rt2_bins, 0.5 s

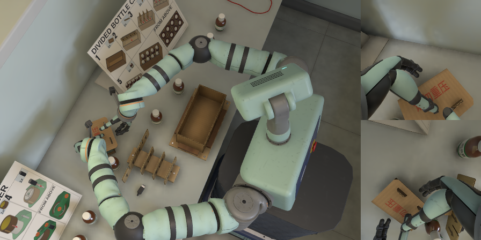R 617 131 74, 55 65 -52, -39 -35 -85, 71, tips 13 -5 105, 18 80 106, 4 77 106. L 670 189 63, 6 -63 -78, -69 -59 42, 71, tips 8 6 104, 18 -80 105, 3 -75 105. Base. Camera 215 419 1326, 14 -32 -94, -91 -41 0

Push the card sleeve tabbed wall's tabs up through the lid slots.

0 104 104 174 128 128 128 11 128 128 128 128 129 128 128 129 128 131 131 197 120 134 127 34 130 126 128 128 128 128 128 128 128 128 128 128
